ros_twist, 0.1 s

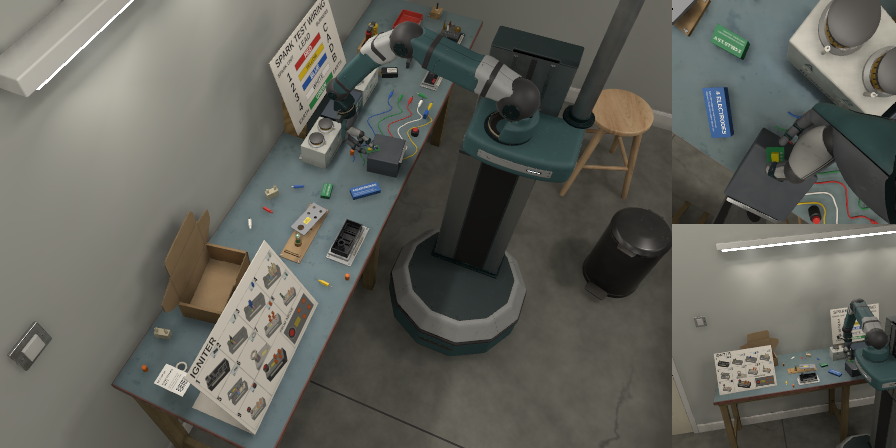R 32 -434 81, 6 87 -50, -2 -50 -87, 19, tips 15 23 124, 16 71 126, 6 43 74. Base. Camera 1341 42 1614, -52 -24 -82, -41 91 0

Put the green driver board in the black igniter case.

twist: {linear: {x: 0.000, y: 0.000, z: 0.000}, angular: {x: 0.00, y: 0.00, z: 0.00}}
gripper: {position: 0.019}
thumb: {thumb_x: 0.000, thumb_y: 0.000, thumb_z: 0.000}
index: {index_x: 0.000, index_y: 0.000, index_z: 0.000}
middle: {middle_x: 0.000, middle_y: 0.000, middle_z: 0.000}
cmd_vel: {linear: {x: 0.000, y: 0.000}, angular: {z: 0.00}}
